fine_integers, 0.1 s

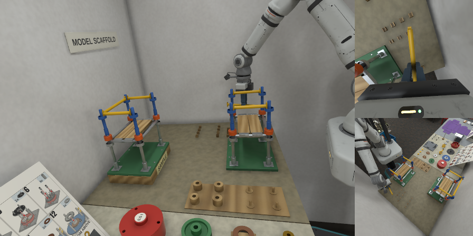R 520 -198 949, 0 0 -100, -7 -100 0, 11. Base. Camera 262 864 1317, 50 -79 -35, -86 -49 -14
51956,-19797,94940,-31370,1027,-9,1072,0,0,0

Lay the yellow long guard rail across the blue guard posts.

51960,-18518,99964,-31181,3684,-21,0,-23,0,0
